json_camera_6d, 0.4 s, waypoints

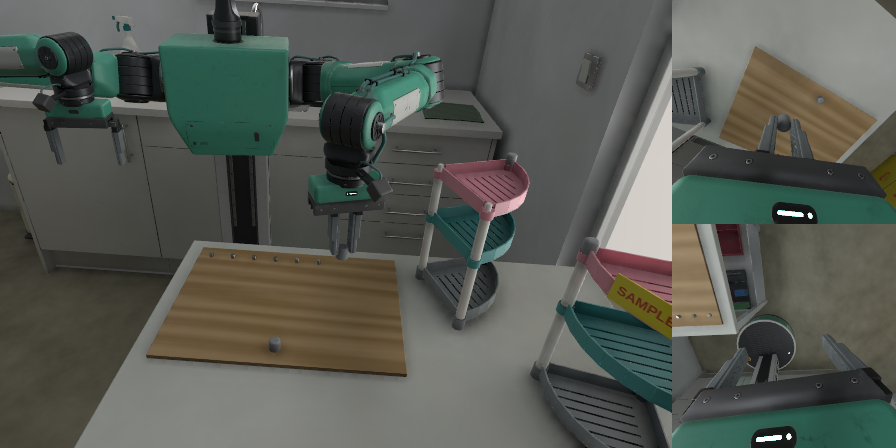R -514 -138 947, -5 85 52, -100 0 -10, 110. L 11 35 739, -5 86 51, -96 10 -26, 19. Base. Camera 631, 5 -86 -52
{"right": {"position": [-0.514, -0.138, 0.947], "rotation": [0.085, 0.520, -0.850, -0.995, 0.001, -0.099], "gripper": 0.110}, "left": {"position": [0.011, 0.035, 0.739], "rotation": [0.276, 0.500, -0.821, -0.960, 0.099, -0.262], "gripper": 0.019}, "base": [0.000, 0.000, 0.000]}

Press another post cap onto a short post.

{"right": {"position": [-0.514, -0.139, 0.947], "rotation": [0.085, 0.520, -0.850, -0.995, 0.001, -0.099], "gripper": 0.110}, "left": {"position": [0.136, -0.037, 0.725], "rotation": [0.484, 0.464, -0.742, -0.874, 0.214, -0.436], "gripper": 0.000}, "base": [0.000, 0.000, 0.000]}
